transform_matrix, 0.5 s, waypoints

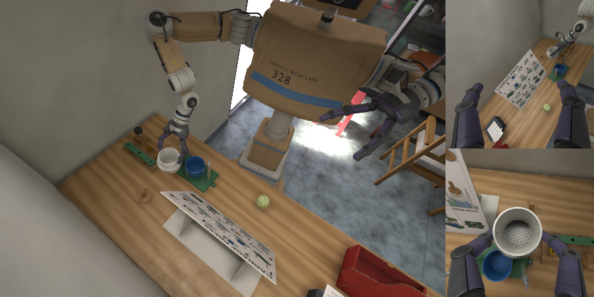R 455 -344 198, 55 -6 -83, -11 -99 0, 72, tips 0 -49 146, 0 40 146. L 405 130 559, 54 -61 -58, -83 -49 -26, 126, tips 0 75 146, 0 -74 147. Base. Camera 815 -9 902, -56 -19 -81, -43 90 9
right matrix: 0.826 -0.112 0.552 0.455 -0.092 -0.994 -0.063 -0.344 0.556 0.002 -0.831 0.198; gripper: 0.072; thumb: 0.000 -0.049 0.146; index: 0.000 0.040 0.146
left matrix: 0.125 -0.834 0.538 0.405 -0.623 -0.488 -0.611 0.130 0.772 -0.259 -0.580 0.559; gripper: 0.126; thumb: 0.000 0.075 0.146; index: 0.000 -0.074 0.147
base: 0.000 0.000 0.000

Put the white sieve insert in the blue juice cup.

right matrix: 0.827 -0.113 0.551 0.455 -0.094 -0.994 -0.064 -0.344 0.555 0.001 -0.832 0.198; gripper: 0.057; thumb: 0.000 -0.034 0.145; index: 0.000 0.020 0.143
base: -0.037 0.065 -0.002
